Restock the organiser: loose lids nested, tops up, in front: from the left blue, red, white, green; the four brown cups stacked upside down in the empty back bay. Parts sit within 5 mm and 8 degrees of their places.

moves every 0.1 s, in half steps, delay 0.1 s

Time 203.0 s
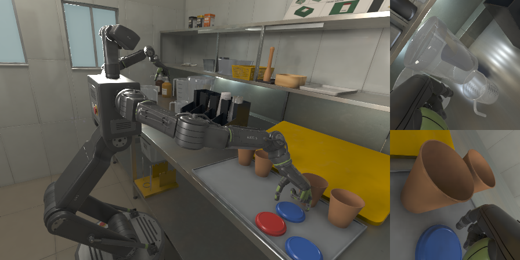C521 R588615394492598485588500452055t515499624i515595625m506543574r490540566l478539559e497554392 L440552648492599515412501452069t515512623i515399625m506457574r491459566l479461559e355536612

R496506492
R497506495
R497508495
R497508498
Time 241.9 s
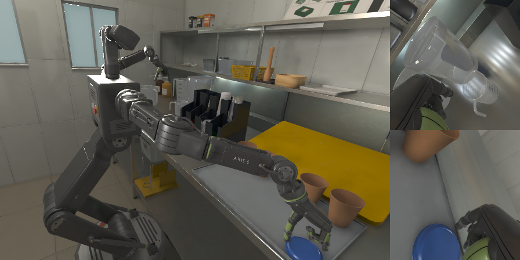C521 R580614354496598483597500477055t515499625i515595626m506543574r490540567l478539559e485553382 L440552648492598515412501452069t515512623i515399625m506457574r491459566l479461559e355536612

R500508497500500497500
R500508497
R498508499
R499508502
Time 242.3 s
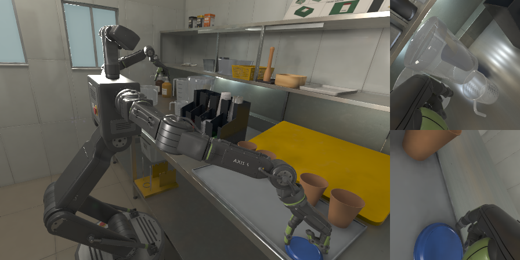C521 R581617354497599483597499477055t515499625i515595626m506543574r490540567l478539559e485553382 L440552648492598515412501452069t515512623i515399625m506457574r491459566l479461559e355536612

R497508500
R499506502
R499506502
R499506502
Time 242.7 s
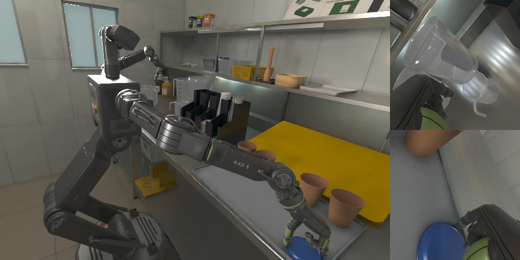C521 R581619354498599483597498477055t515499625i515595626m506543574r490540567l478539559e486553382 L440552648492598515412501452069t515512623i515399625m506457574r491459566l479461559e355536612

R499498502t500502500r500500499
R497496500t500506501i500495501m500500498r500500497l501500498
R498498499m500500497
Rm500500497r500500497l501500497
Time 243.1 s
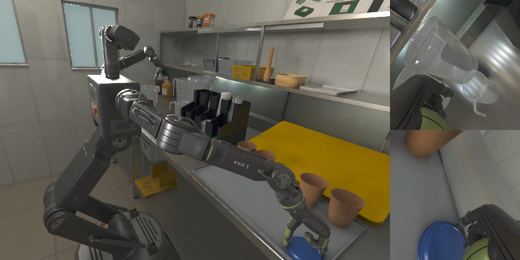C521 R581619354497598483597498477052t515501625i515594626m506543573r490540565l479539558e486553382 L440552648492599515412501452069t515512623i515399625m506457574r491459566l479461559e355536612

Rm500500497r500500497
Rm500500497r500500497l500500498
Rm500500497l500501498
Rr500501498
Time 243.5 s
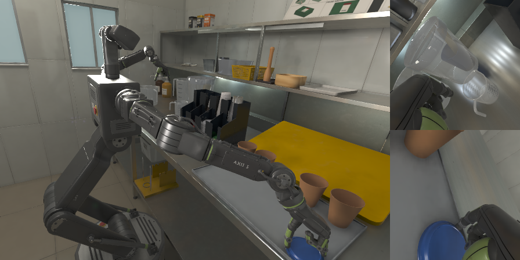C521 R581618354497598483597498477052t514502625i515594626m506543567r490540560l479540554e486553382 L440552648492599515412501452069t515512623i515399625m506457574r491459566l479461559e355536612

Rm500501498l500501499
R499496502
Rr500501499l500500499
Rl500500499
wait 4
R498496499
R498492499
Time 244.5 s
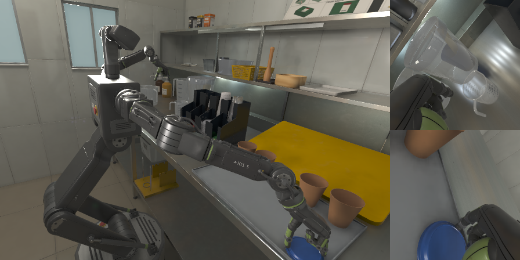C521 R581618354497598483597499477052t515502625i515594626m506544566r490541559l478540553e486553382 L440552648492598515412501452069t515512623i515399625m506457574r491459566l479461559e355536612

R499488502
R499484502t501503500
R498478503
R498468506500498500500
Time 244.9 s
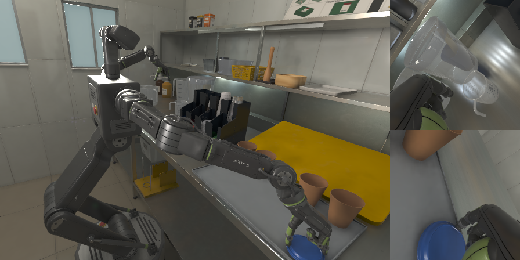C521 R581616354497598483597499477052t515502625i515594626m506544566r490541559l478540553e485553382 L440552648492598515412501452069t515512623i515399625m506457574r491459566l479461559e355536612

R498448519500494500500
R495432535500490500500
R492424555500484500500
R491426572500482500500
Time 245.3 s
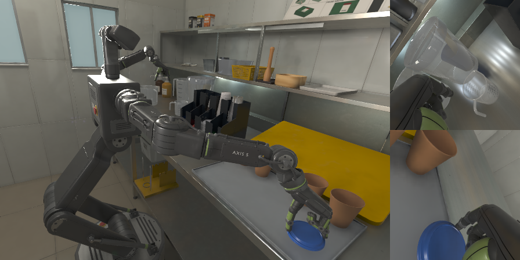C521 R580605359498599483598499482052t515502625i515594626m506544566r490541559l478540553e482552380 L440552648492598515412501452069t515512623i515399625m506457574r491459566l479461559e355536612

R490436589500480500500t499504500
R487446600500480500500
R486456604500480500500
R486464604500478500500t500503500i500496500
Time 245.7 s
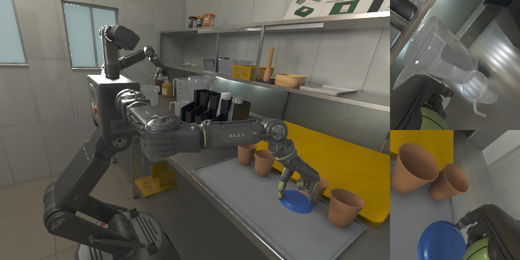C521 R578592381501598483600498499052t515502625i515594626m506544566r490541559l478540553e478552377 L440552648492598515412501452069t515512623i515399625m506457574r491459566l479461559e355536612

R485468608500478500500
R482472609500480500500
R481474610502480501500t501505500i501496500
R479476609500478503500
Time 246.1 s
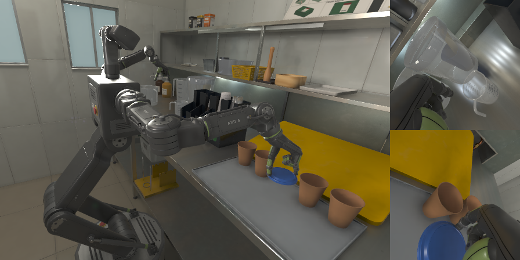C521 R575586405504598483599498514052t515502624i515593626m506544566r490541559l478540553e480551379 L440552648492598515412501452069t515512623i515399625m506457574r491459566l479461559e355536612

R479480609502478501500t500506500i500495500
R476482607500480500500t500506501i500493501
R475482608500480500500
R473482607500478500500
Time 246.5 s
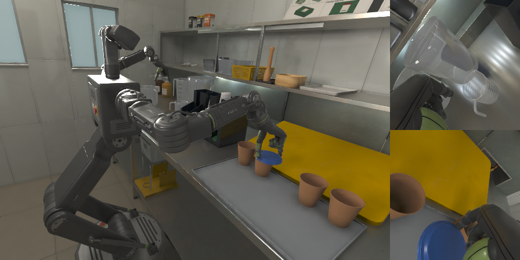C521 R571582428506598483596499530052t515502625i515593626m506544566r490541559l478540553e486550382 L440552648492598515412501452069t515512623i515399625m506457574r491459566l479461559e355536612

R472484608502478501500t500507500i500494500
R471486607502480501500
R469486606500480500500e537486534 Le498500499
R465486605500480500500
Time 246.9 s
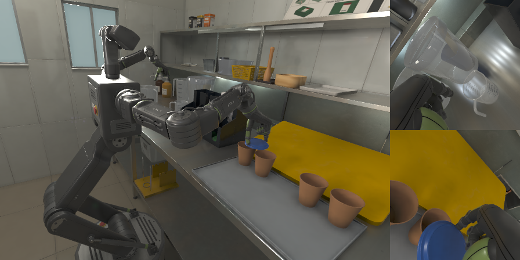C521 R565579452508598484590499544051t515502624i515593625m506544566r490541559l478540553e494549389 L440552648492598515412501452069t515512623i515399625m506457574r491459566l479461559e355536612

R463486604500480500500
R462490602502478501500
R463490604502478501500
R462490602500480500500
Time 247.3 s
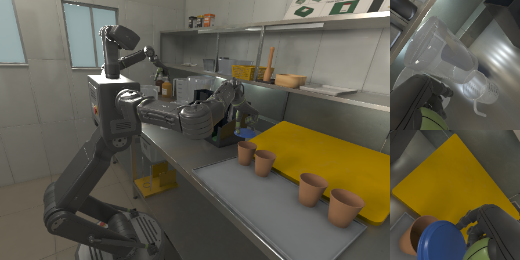C521 R559577472510598486583499556051t515502624i515593625m506544566r490541559l478540553e500547396 L440552648492599515412501452069t515512623i515399625m506457574r491459566l479461559e355536612

R457490602500480500500e536478557
R453490601503478500500
R451490599503478500500
R451494599500480500500
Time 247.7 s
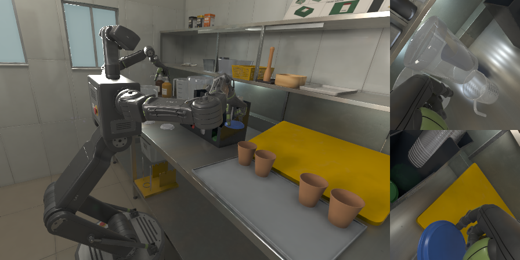C521 R549575497513598488572499570051t515502624i515593625m506544566r490541559l478540553e510542411 L440552648492599515412501452069t515512623i515399625m506457574r491459566l479461559e355536612

R454494599500480500500
R453494598500478500500
R449494595502478501500e520486577
R447494596503480500500e516486579
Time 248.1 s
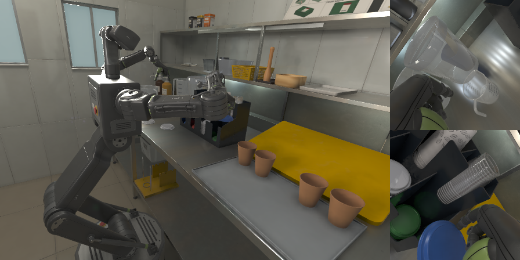C521 R539574519514598490560500580051t515502624i515593625m506544566r490541559l478540553e516540428 L440552648492599515412501452069t515512623i515399625m506457574r491459566l479461559e355536612

R445494594503480500500e511484586
R445496594500478500500
R443494593500478500500
R443496593502480501500
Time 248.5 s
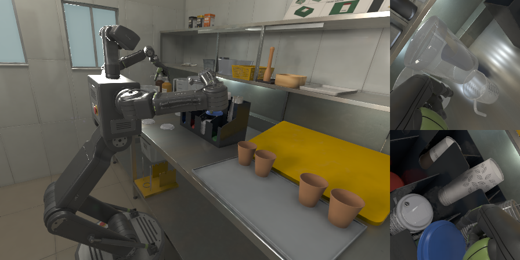C521 R527574541516598492547500589051t515502624i515593625m506544566r490541559l478540553e518537447 L440552648492599515412501452069t515512623i515399625m506457574r491459566l479461559e355536612

R442496592503480500500
R442496592501480498500e486492588
R439496592501482498500e479490591
R439496592502482501500e474496590
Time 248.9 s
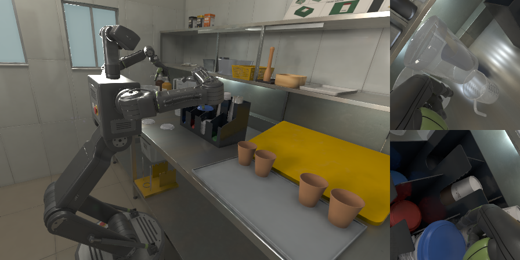C521 R515573562517598494534500594051t515502624i515593625m506544566r490541559l478540553e515536466 L440552648492599515412501452069t515512623i515399625m506457574r491459566l479461559e355536612

R440498591502484501500e469498590
R440498591501486498500
R442500592501492498500
R445500594
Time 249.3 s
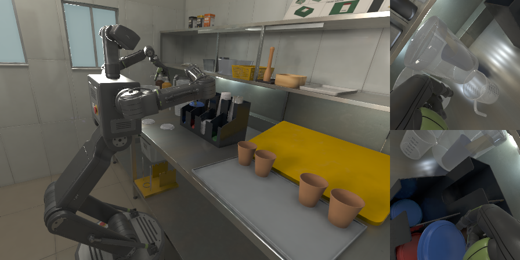C521 R502574582517598496524500597051t515502624i515593625m506544566r490541559l478540553e507535486 L440552648492599515412501452069t515512623i515399625m506457574r491459566l479461559e355536612

R452500592502498501500
R463502585
R476502565
R489500542
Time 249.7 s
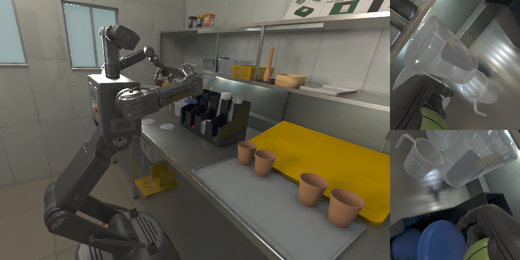C521 R493575601516599496523500597051t515502624i515593625m506544566r490541559l478540553e494537503 L439552649492599515412501452069t515512623i515399625m506457574r491459566l479461559e355536612

R498498519
hold
hold
R501498496501500498500
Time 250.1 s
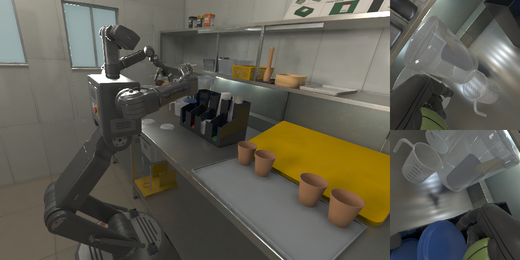C521 R493575604516599496523500597051t515502624i515593625m506544566r490541559l478540553e491537506 L440552648492599515412501452069t515512623i515399625m506457574r491459566l479461559e355536612

hold
hold
R498496496
hold
R501498496
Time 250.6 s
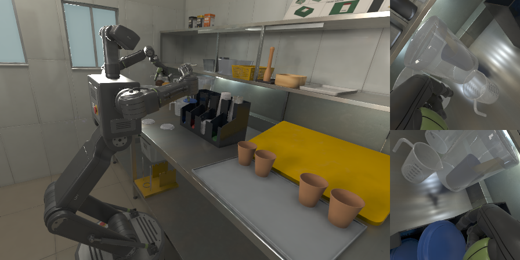C521 R493575604517598497523499597051t515502624i515593625m506544566r490541559l478540553e491537506 L440552648492599515412501452069t515512623i515399625m506457574r491459566l479461559e355536612

R506504499
R510512500
R512522502e495508506
R512532502
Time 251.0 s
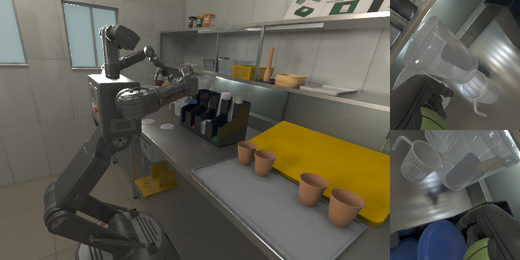C521 R495577604517598497523499597051t515502624i515593625m506544566r490541559l478540553e491538506 L440552648492599515412501452069t515512623i515399625m506457574r491459566l479461559e355536612

R506544499
R501556498
R500564497
R498574496
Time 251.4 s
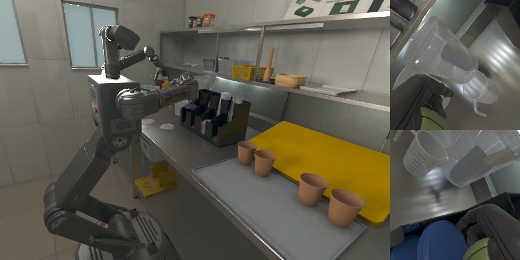C521 R496587605517598496523499597051t515502624i515593625m506544566r490541559l478540553e492543506 L440552648492599515412501452069t515512623i515399625m506457574r491459566l479461559e355536612

R498586496e500544503
R500586497e496542505
R500572497e493540505
R498554496e493544505
